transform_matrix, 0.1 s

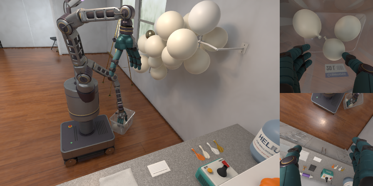R 263 -632 1381, -1 0 -100, 90 43 -1, 202, tips 0 -119 232, 37 116 235, 0 116 235, -37 116 235. L 563 130 130, 16 -8 -98, 75 66 6, 129, tips 0 80 232, 37 -77 235, 0 -77 235, -37 -76 235. Camera -78 -1559 1774, 40 77 -51, 91 -41 9
right matrix: -0.434 0.901 -0.007 0.263 0.901 0.434 0.001 -0.632 0.003 -0.006 -1.000 1.381; gripper: 0.202; thumb: 0.000 -0.119 0.232; index: 0.037 0.116 0.235; middle: 0.000 0.116 0.235; ring: -0.037 0.116 0.235
left matrix: -0.642 0.750 0.155 0.563 0.748 0.658 -0.085 0.130 -0.166 0.062 -0.984 0.130; gripper: 0.129; thumb: 0.000 0.080 0.232; index: 0.037 -0.077 0.235; middle: 0.000 -0.077 0.235; ring: -0.037 -0.076 0.235

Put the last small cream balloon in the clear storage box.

right matrix: -0.434 0.901 -0.006 0.264 0.901 0.434 0.000 -0.632 0.003 -0.006 -1.000 1.381
left matrix: -0.642 0.750 0.155 0.564 0.748 0.658 -0.085 0.129 -0.166 0.061 -0.984 0.136; gripper: 0.133; thumb: 0.000 0.083 0.232; index: 0.037 -0.081 0.235; middle: 0.000 -0.080 0.235; ring: -0.037 -0.080 0.235
